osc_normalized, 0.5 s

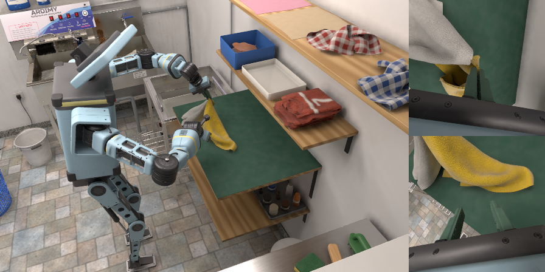R 496 -124 991, 39 53 -75, 72 -69 -12, 50. L 599 94 1076, 47 -1 -88, 83 -32 45, 3. Base. Camera 154 -1411 2092, 20 75 -64, 95 -30 -5

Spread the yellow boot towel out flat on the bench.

[-0.072, 0.001, -0.030, 0.331, -0.388, 0.095, 0.09, 0.000, 0.000, 0.000, 0.000, 0.000, 0.000, 1.00, 0.000, 0.000, 0.000]
